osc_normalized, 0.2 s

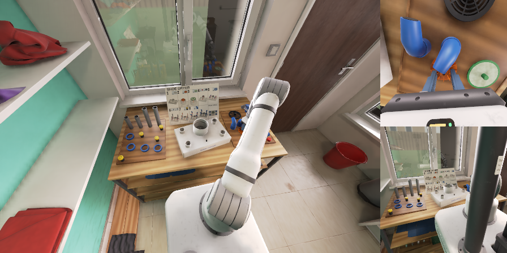R 538 -406 48, 0 0 -100, 33 -94 0, 34. Base. Head -12 49. Camera 0 134 790, 65 -13 -75, -20 -98 0

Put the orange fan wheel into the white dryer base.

[0.000, 0.001, -0.039, 0.000, -0.009, 0.013, 0.86, 0.000, 0.000, 0.000, 0.000, 0.000]
